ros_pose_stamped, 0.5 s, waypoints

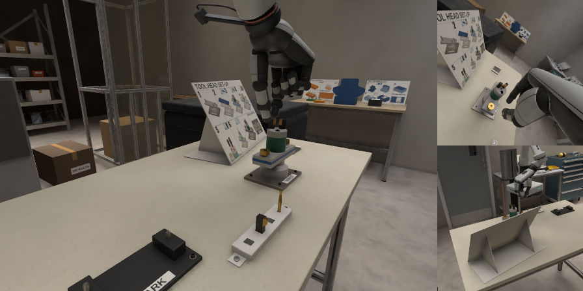R 508 -463 210, -2 -9 -100, -33 -94 9, 5, tips 21 47 176, 22 85 178, 9 62 105, -14 57 94, -30 56 84. Base. Camera 417 89 296, 36 -88 -30, -93 -38 0
pose: {position: {x: 0.5082, y: -0.4631, z: 0.2098}, orientation: {x: 0.984, y: -0.170, z: -0.003, w: 0.045}}
gripper: {position: 0.0048}
thumb: {thumb_x: 0.0215, thumb_y: 0.0474, thumb_z: 0.1765}
index: {index_x: 0.0223, index_y: 0.0854, index_z: 0.1782}
middle: {middle_x: 0.0089, middle_y: 0.0615, middle_z: 0.1053}
ring: {ring_x: -0.0139, ring_y: 0.0567, ring_z: 0.0939}
little: {little_x: -0.0305, little_y: 0.0555, little_z: 0.0844}
base: {forward: 0.0000, left: 0.0000, turn_left: 0.000}

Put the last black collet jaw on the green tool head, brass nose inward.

pose: {position: {x: 0.4884, y: -0.3234, z: 0.1497}, orientation: {x: 0.984, y: -0.171, z: -0.008, w: 0.041}}
gripper: {position: 0.0057}
thumb: {thumb_x: 0.0218, thumb_y: 0.0478, thumb_z: 0.1765}
index: {index_x: 0.0222, index_y: 0.0853, index_z: 0.1782}
middle: {middle_x: 0.0088, middle_y: 0.0614, middle_z: 0.1053}
ring: {ring_x: -0.0139, ring_y: 0.0565, ring_z: 0.0933}
little: {little_x: -0.0304, little_y: 0.0556, little_z: 0.0845}
base: {forward: 0.0001, left: -0.0002, turn_left: 0.000}
